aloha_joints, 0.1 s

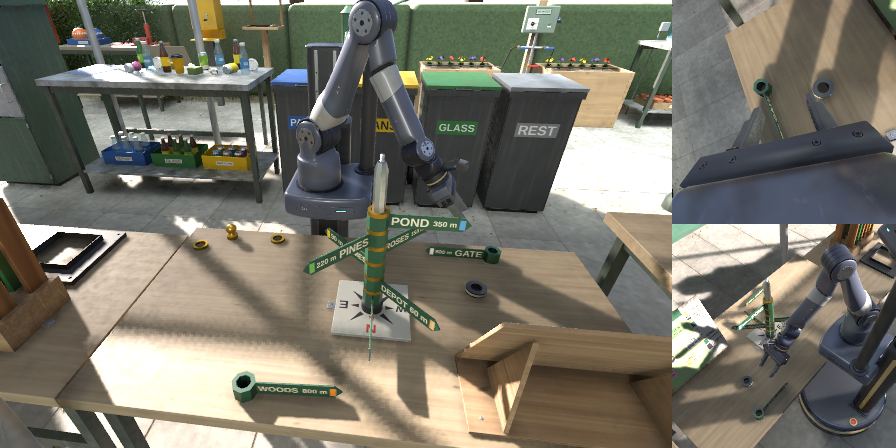R joints -61 35 112 108 15 57, 245 442 201, 7 64 -76, 99 -15 -3, 62. Torso joints 439. Base. Camera 1167 200 729, -84 -11 -54, -13 99 0
[-1.056, 0.608, 1.955, 1.879, 0.266, 0.987, 0.56, 0.439, 0.000, 0.000, 0.000]

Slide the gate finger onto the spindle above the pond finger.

[-1.076, 0.806, 1.820, 1.880, 0.427, 0.825, 0.56, 0.439, 0.000, 0.000, 0.000]
